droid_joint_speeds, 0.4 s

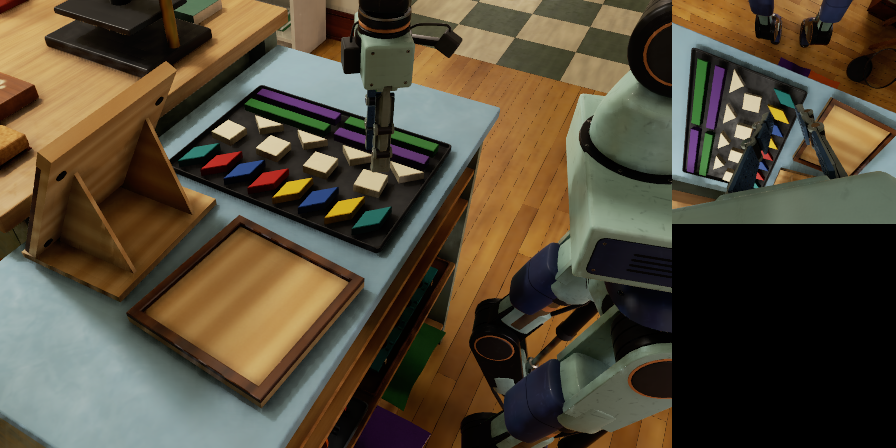R joints 18 15 15 135 -8 31 -17, 360 -23 156, 0 0 -100, -34 94 0, 41. Torso joints 405. Base. Camera 253 678 689, 17 -70 -70, -97 -23 0

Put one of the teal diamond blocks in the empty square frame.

[-0.19, 0.47, -0.20, 0.06, -0.36, -0.54, 0.05, 0.70, 0.000, 0.000, 0.000, 0.000]
